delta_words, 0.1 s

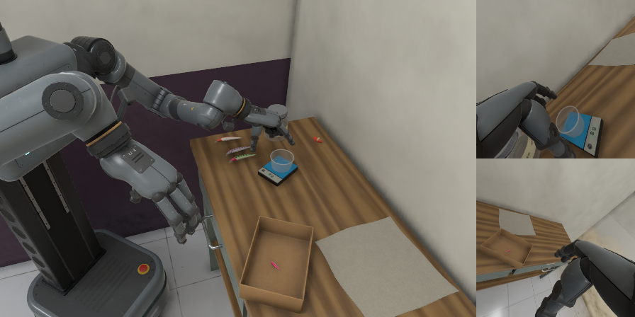R -123 450 386, 0 100 0, 89 0 -46, 96, tips 17 -13 122, 29 106 123, 6 107 125, -18 107 121. L 106 650 814, 25 97 3, -97 25 -8, 71, tips 17 13 122, 29 -105 124, 6 -44 75, -13 -40 67. Camera 1544, 0 66 75, 100 -1 0

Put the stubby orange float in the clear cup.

R right 0 L right 3 down 1 away 3 ccw 1 close 2t500495501i499503501m500500500r500500500
